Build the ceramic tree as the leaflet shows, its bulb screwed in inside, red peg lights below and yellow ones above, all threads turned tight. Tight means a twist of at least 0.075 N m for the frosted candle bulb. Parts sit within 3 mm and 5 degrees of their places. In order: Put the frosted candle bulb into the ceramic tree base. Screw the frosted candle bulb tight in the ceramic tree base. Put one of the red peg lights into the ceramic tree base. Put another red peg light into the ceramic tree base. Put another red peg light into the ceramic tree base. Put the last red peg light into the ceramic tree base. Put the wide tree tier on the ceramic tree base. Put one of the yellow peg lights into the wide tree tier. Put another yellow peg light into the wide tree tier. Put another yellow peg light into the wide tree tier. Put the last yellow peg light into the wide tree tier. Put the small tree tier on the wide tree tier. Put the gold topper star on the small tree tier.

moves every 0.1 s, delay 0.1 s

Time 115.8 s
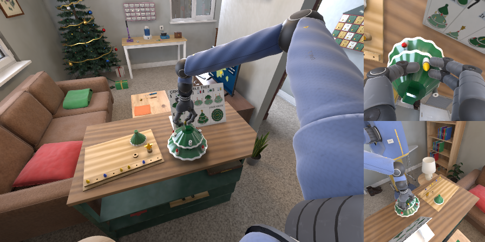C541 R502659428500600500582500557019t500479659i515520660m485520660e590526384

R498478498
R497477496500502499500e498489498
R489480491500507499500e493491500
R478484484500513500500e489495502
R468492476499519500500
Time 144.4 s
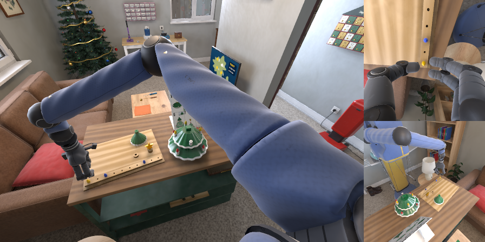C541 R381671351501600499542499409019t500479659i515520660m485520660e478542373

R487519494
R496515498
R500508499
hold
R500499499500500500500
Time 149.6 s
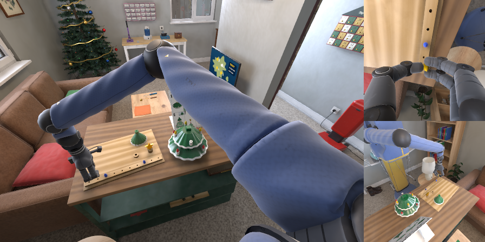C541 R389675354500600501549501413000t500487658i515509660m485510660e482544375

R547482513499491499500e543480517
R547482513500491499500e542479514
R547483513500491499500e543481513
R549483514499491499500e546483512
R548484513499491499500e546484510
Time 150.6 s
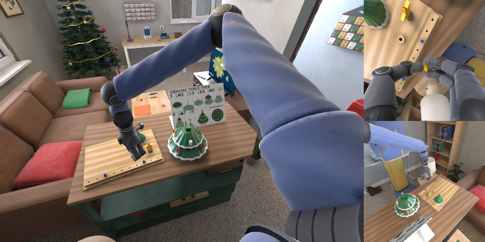C541 R440658369499600500576501435000t500487658i515509660m485510660e532523388

R548486513499491499500e550486499
R548486513500491499500e550488497
R548486513500491499500e551490495
R548486514500491499500e550490493
R549487514500490499500e550491491
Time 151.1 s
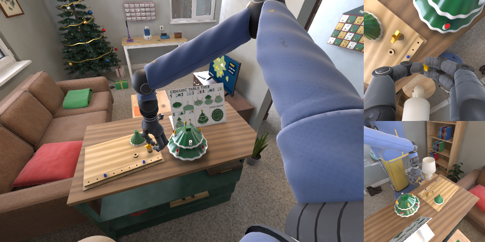C541 R466651377499600500586500448000t500487658i515509660m485510660e560516387

R548488513500490499500e551494490
R548489513500491499500e551495488
R548489513500491499500
R547490512500491499500
R543492512500492499500
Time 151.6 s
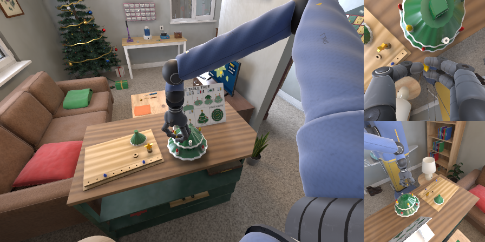C541 R493645385500600500594500465000t500487658i515509660m485510660e588512381

R536495510500493499500e539511489
R526499507500495499500e532517493
R515505503500497499500e518517498
R506510500
R500507499
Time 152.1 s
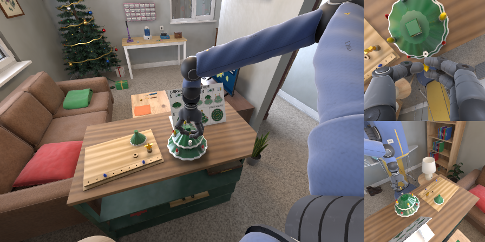C541 R508646390500600499597500474000t500487658i515509660m485510660e606517375

hold
hold
hold
hold
hold
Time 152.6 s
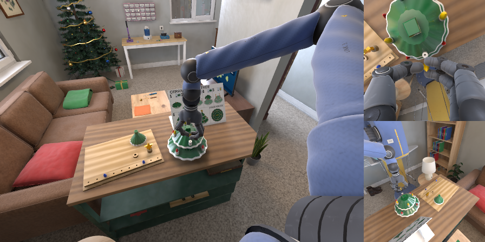C541 R508647390500600500597500474000t500487658i515509660m485510660e606518376

R498498498
hold
hold
hold
R500506502
R500513506
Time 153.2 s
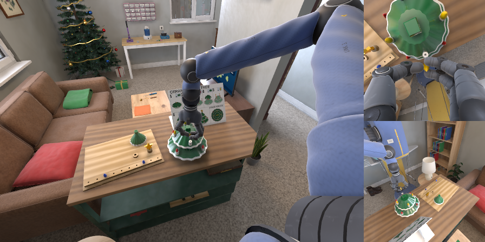C541 R508647389500600500597499474000t500487658i515509660m485510660e605518376

R500516506
R500515503
R500511500
R500507499
R500504499
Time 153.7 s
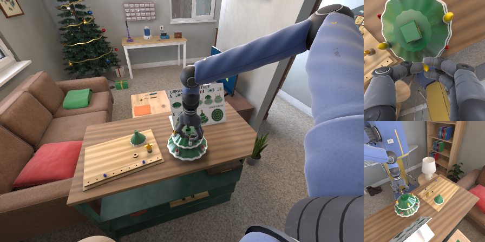C541 R508655392501600499597499474000t500487658i515509660m485510660e604523378

R500503498
R499502498
hold
hold
hold
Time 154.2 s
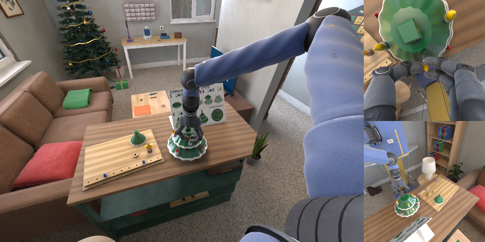C541 R508657392500600500597499474000t500487658i515509660m485510660e604524378

R500500499
R500502499
R500503499
R499502498
R499500498e500500500
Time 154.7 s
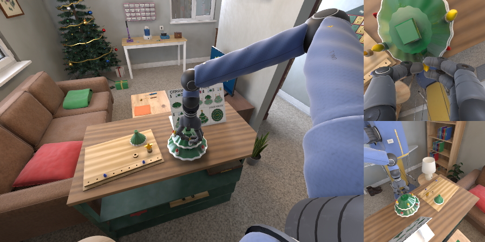C541 R508659392500600500597499474000t500487658i515509660m485510660e604525379

Re500499500
Rt500501499i500501499m500500499
Rt500496500i500507500m500505500
Rt500492501i500510500m500509500
Rt500492501i500510501m500509500
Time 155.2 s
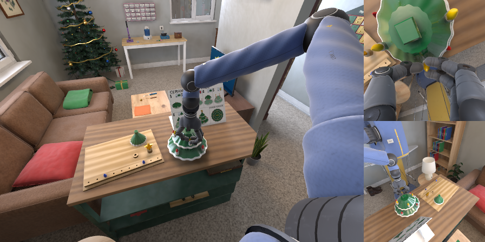C541 R508659392500600500597499474004t500486658i515511659m485513660e603525379

Ri500508501m500507500
Rt500498500i500503500m500503500
Ri500501500
Rm500499500
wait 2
R500492499
R499485499t500496500i500504500m500505500
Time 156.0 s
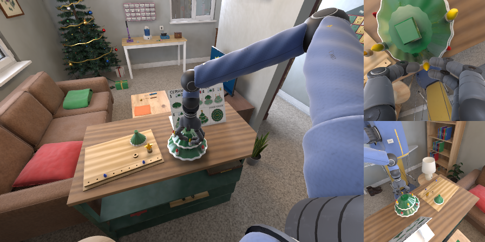C541 R508659392500600500597500474018t500479659i515520660m485520660e603525379

R498479499t500489500i500510500m500511500
R496477500i500510500
R486478504
R475483508e476489506
R462489514500500499500
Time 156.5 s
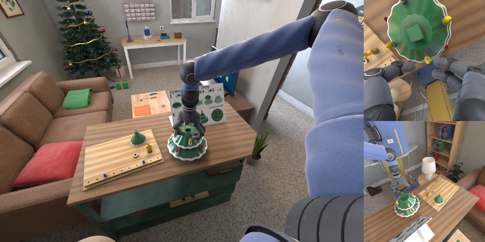C541 R505649393500600500597500474038t500469659i515529660m485529660e603520378

R454494516
R450498517500500499500
R451500517500500499500
R450502518500500499500e447502512
R452504517e448502509
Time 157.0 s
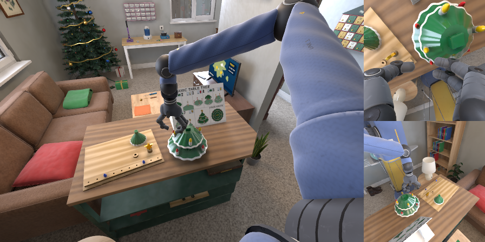C541 R482647402502600499597497474040t500468659i515530660m485530660e578517385

R451506517e448507508
R451506517501500500500
R450507518501500499500
R451509518
R450510517
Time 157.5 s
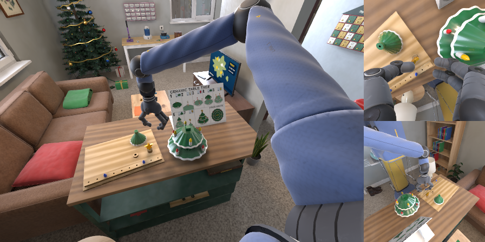C541 R456650412504600498596495474040t500468659i515530660m485530660e549520388

R452511517501500500500
R453513517
R457515515501500500500
R464515512
R475515508501500500500
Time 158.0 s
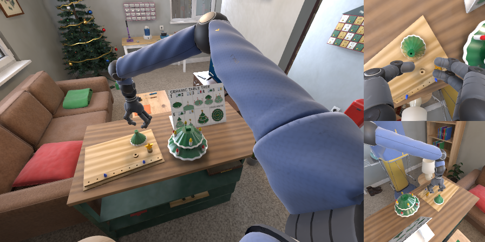C541 R431658422506600497596494474040t500468659i515530660m485530660e521529387

R487515504
R496514501
R500507500
hold
hold
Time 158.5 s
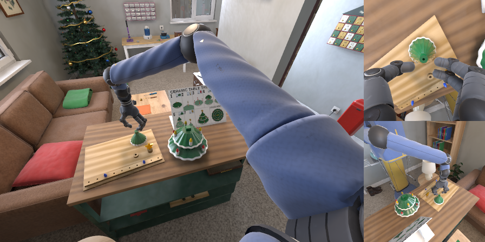C541 R424665424506600498596494474040t500468659i515530660m485530660e512535386

R499507500
R499515501
R499519501
R499516501e490513499
R499514499
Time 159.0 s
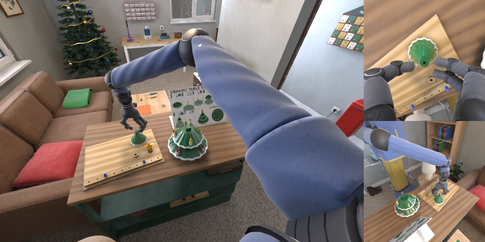C541 R423671425506600498596494474040t500468659i515530660m485530660e511539386

R499512498
R500509498
R500506499
hold
hold
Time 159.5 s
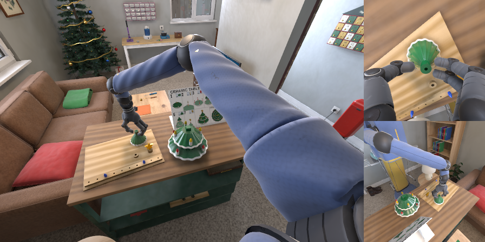C541 R423678425506600498596494474040t500468659i515530660m485530660e509543386

Rt500507500i500496500m500496500
Ri500495500m500495500
Ri500495500
Rt500503500i500495500m500495500
Ri500495500m500495500
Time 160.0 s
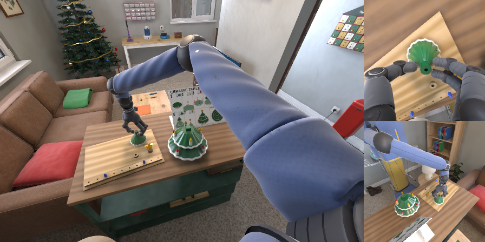C541 R423678425505600498596494474030t500474659i515526660m485526660e509543386

Rt500502500i500495500m500495500
Rt500502500i500495500m500495500
Rt500503500i500495500m500495500
Rt500504500i500495500m500495500
Rt500504500i500495500m500495500
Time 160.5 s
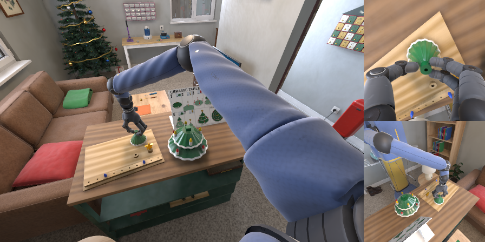C541 R423678425505600498596494474020t500477659i515519660m485519660e509543386

Rt500504500i500499500m500495500
Rt500501500i500501500m500501500
Rt500502498i500498499m500498499
Rm500498498
Rt500503498i500496499m500496499
hold
Ri500496499
R499496498t500504499m500497499
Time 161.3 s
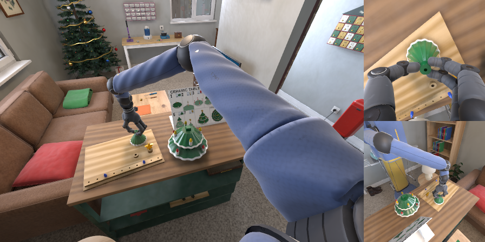C541 R423678425505600498596494474013t500480658i515516660m485515660e509543386

R499492498
R500488499t500505498i500496499m500496498
R500486499
R500490498t500506497i500495498m500495498
R499495498m500494498
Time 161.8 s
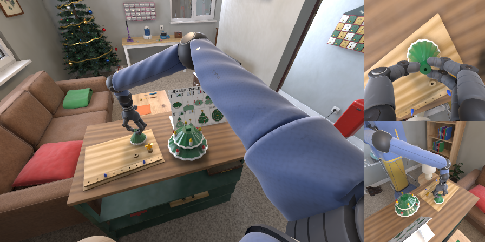C541 R423674425505600498596494474012t500481659i515515660m485515660e510540386

Ri500494497m500494497
Rt500507496
R500497498t500508496m500493497
R503488498i500493497
R508478497
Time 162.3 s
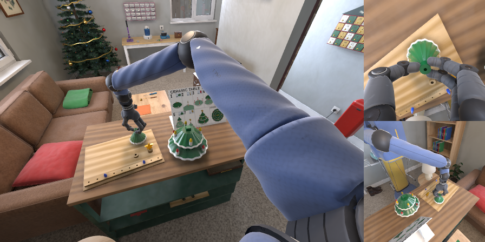C541 R423673425505600498596494474012t500481659i515515660m485515660e510540386

R518468495500499500500
R527463493
R535461492
R539462492
R541463492500499499500e540472499
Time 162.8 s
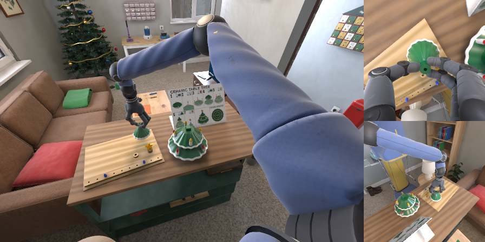C541 R435658423505600499597495475011t500481659i515515661m485515661e525528388

R542464491
R543465490499499499500
R544468490499499500500
R545469490
R547469490499499499500
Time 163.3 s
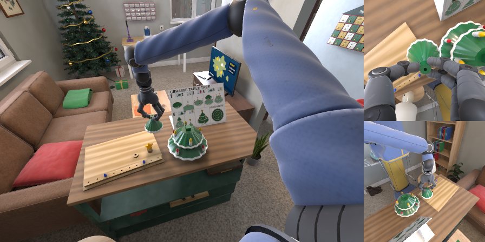C541 R457639419505600500597495477011t500481659i515515661m485515661e550513386

R546472490e543482490
R546474489500499499500
R549475489500499499500
R550478489499499499500
R549484490499499500500
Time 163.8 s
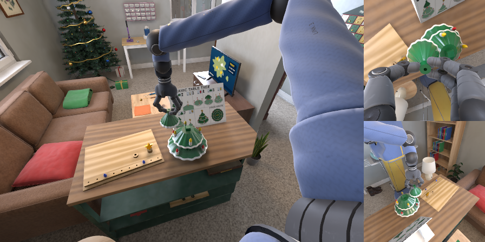C541 R483625414505600500598495478011t500481659i515515661m485515661e577504380

R546491490e542500487
R536502492500499499500e531503491
R524511494
R511516496
R503516498
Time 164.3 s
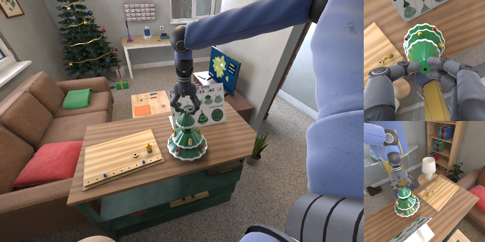C541 R504624410504600500598496480011t500481659i515515661m485515661e596504375

R500509498
hold
R500498498
hold
R500499499i500493496m500493495
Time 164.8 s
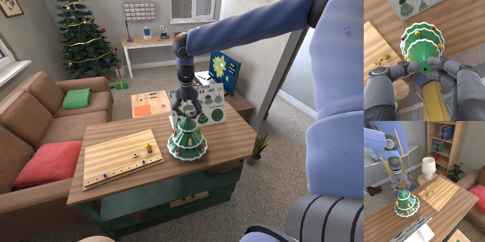C541 R505629410505600500598495480011t500481659i515515661m485515661e597507375

R500502500
R501504500500500499500
R501504499
R500503498
R499502498
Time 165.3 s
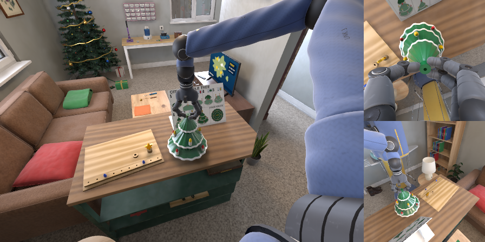C541 R506631410506600500598494480011t500481659i515515661m485515660e597508376

R499502498
hold
hold
hold
R500501499t500507497
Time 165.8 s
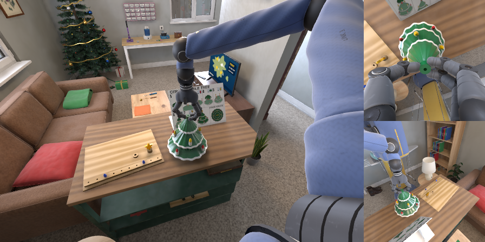C541 R505633410506600500598494480011t500481659i515515661m485515660e597509376

R500504499
R499506498
R499505498
R499505498
R500504499
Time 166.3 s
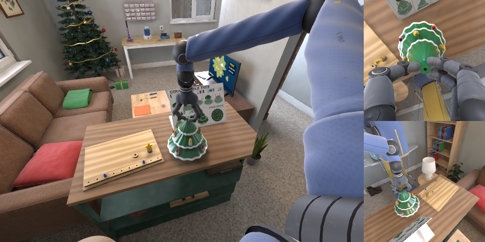C541 R505636410506600500598494480011t500481659i515515661m485515660e596511377

R500502499
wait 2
Rt500503499i500496498m500496498
R499500498t500500499i500499500m500499500
Rt500498500i500502500m500502500
Rt500497500i500503500m500503500
Rt500496500i500505500m500505500
Rt500493500i500511500m500510500
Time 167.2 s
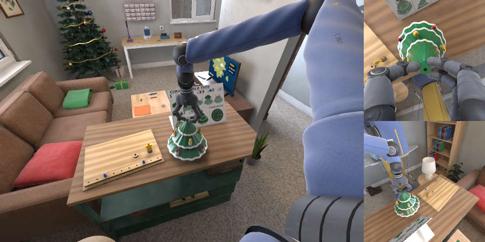C541 R505637410506600500598494480014t500479659i515516660m485516660e596512378

Rt500493500i500513500m500512500
Ri500509500m500508500
Ri500504500
hold
hold
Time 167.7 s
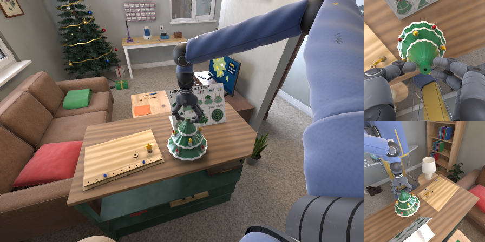C541 R505637410506600500598494480034t500471659i515528660m485527660e596512378

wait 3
R500492499e500496498
R499484499t500503500i500496500m500497500
R498476498500501500500t500504499i500498499m500498499
R496474498t500503500i500497500m500497500
R490478497500504500500t500503499i500499499m500499499
